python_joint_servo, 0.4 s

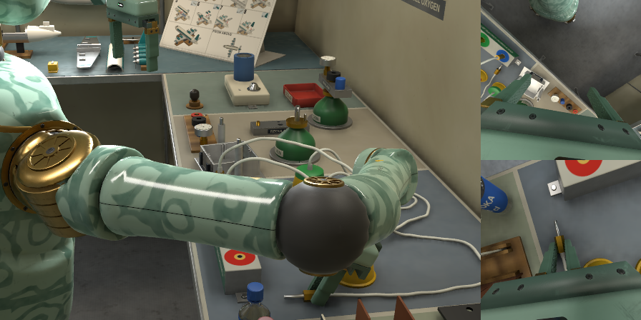R joints 127 73 -126 103 -98 103 -151, 415 -378 15, -30 24 -92, 60 80 1, 16. L joints 141 38 -99 103 163 -121 107, 459 165 248, 0 0 -100, 0 100 0, 110. Torso joints 219. Base. Camera -196 -869 590, 61 67 -42, 74 -67 2
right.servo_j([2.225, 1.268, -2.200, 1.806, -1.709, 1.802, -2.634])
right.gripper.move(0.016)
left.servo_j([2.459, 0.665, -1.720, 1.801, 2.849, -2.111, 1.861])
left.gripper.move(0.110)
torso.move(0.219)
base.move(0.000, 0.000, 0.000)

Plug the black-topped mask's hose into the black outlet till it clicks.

right.servo_j([2.276, 1.271, -2.181, 1.859, -1.753, 1.842, -2.567])
right.gripper.move(0.000)
